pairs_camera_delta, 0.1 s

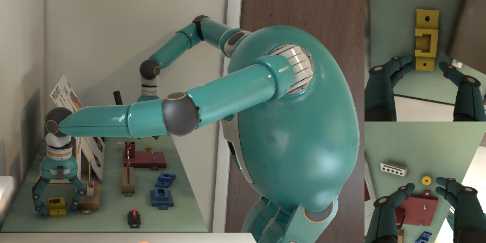R -125 47 2028, -5 97 23, 95 -3 32, 42, tips 0 -30 146, 12 29 146, -12 29 147. L -314 216 1428, -11 91 39, 96 -1 28, 56, tips 0 37 145, 12 -36 146, -12 -36 146. Base. Camera 566, 5 -97 -22

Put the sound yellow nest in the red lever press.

R: position x=+4 y=+2 z=-2 rotation rx=+0.0 ry=-1.5 rz=-0.7 grip=-1 thumb thumb_x=+0 thumb_y=+0 thumb_z=+0 index index_x=+0 index_y=+0 index_z=+0 middle middle_x=+0 middle_y=+0 middle_z=+0 | L: position x=+0 y=+0 z=+0 grip=+1 thumb thumb_x=+0 thumb_y=+0 thumb_z=+0 index index_x=+0 index_y=+0 index_z=+0 middle middle_x=+0 middle_y=+0 middle_z=+0
